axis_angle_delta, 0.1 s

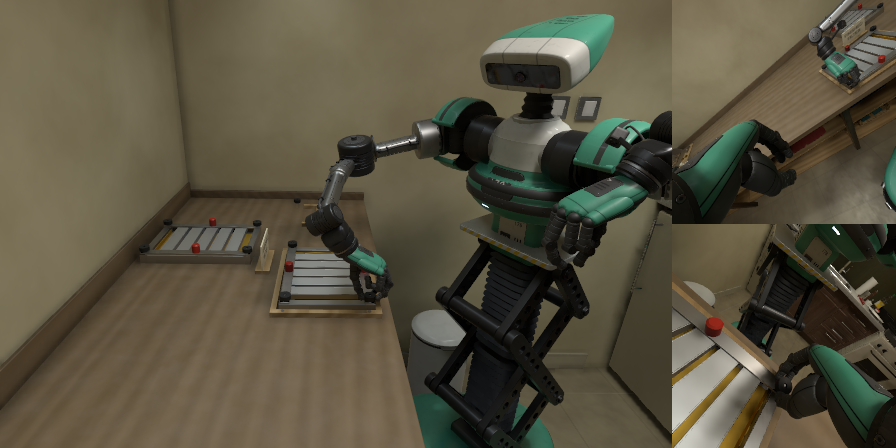R 425 -69 46, 0 0 -100, -92 38 0, 17, tips 12 36 124, 24 64 125, 6 71 125, -10 40 63, -21 39 56. L 327 310 284, -1 0 -100, -88 48 1, 16, tips 15 -31 125, 23 -61 126, 7 -62 126, -10 -40 66, -21 -39 59. Base. Camera 944 626 573, -49 -79 -38, -86 52 3

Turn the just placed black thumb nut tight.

right position: -0.3 -0.1 0.1; rotation: 0.02 0.00 -1.00 23.5; gripper: 0.1; thumb: 0.7 2.7 -1.2; index: -0.2 -1.2 -0.4; middle: -0.1 -1.5 -0.5; ring: 0.0 0.0 -0.3; little: 0.1 0.0 -0.2
left position: 0.0 0.0 0.0; gripper: 1.6; thumb: 0.0 0.0 0.0; middle: 0.0 0.0 0.0; ring: 0.0 0.0 0.0; little: 0.0 0.0 -0.1
base: 0.0 0.0 0.0
